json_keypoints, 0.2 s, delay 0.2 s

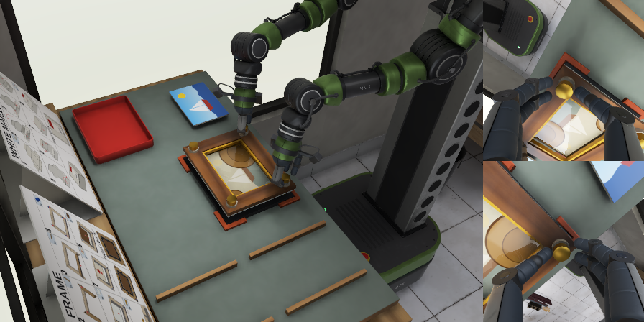R 621 -69 962, -10 -13 -99, -59 -79 16, 31, tips 0 -25 146, 12 23 146, -12 23 147. L 619 149 963, -14 -8 -99, 86 49 -16, 31, tips 0 25 146, 12 -23 147, -12 -23 146. Base. Camera 1180 836 1886, -37 -60 -71, -87 48 5
{"right": {"points": [632.5, -53.3, 1080.7, 635.9, -48.4, 958.2, 605.9, -88.9, 966.4], "thumb": [0.0, -24.8, 145.5], "index": [11.5, 23.3, 146.4], "middle": [-11.5, 23.2, 147.0]}, "left": {"points": [635.8, 158.4, 1081.0, 641.1, 161.4, 958.5, 597.4, 136.5, 966.6], "thumb": [0.0, 24.7, 145.5], "index": [11.5, -23.2, 146.7], "middle": [-11.5, -23.5, 146.4]}, "base": [0.0, 0.0, 0.000]}

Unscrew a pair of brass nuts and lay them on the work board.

{"right": {"points": [638.3, -58.4, 1081.3, 645.7, -54.6, 958.8, 601.2, -78.6, 966.1], "thumb": [0.0, -24.6, 145.5], "index": [11.5, 23.4, 146.3], "middle": [-11.5, 22.7, 147.0]}, "left": {"points": [637.8, 153.0, 1082.3, 646.7, 153.0, 960.0, 596.3, 149.0, 967.0], "thumb": [0.0, 24.6, 145.6], "index": [11.5, -23.3, 146.7], "middle": [-11.5, -23.3, 146.3]}, "base": [0.1, -0.1, 0.000]}
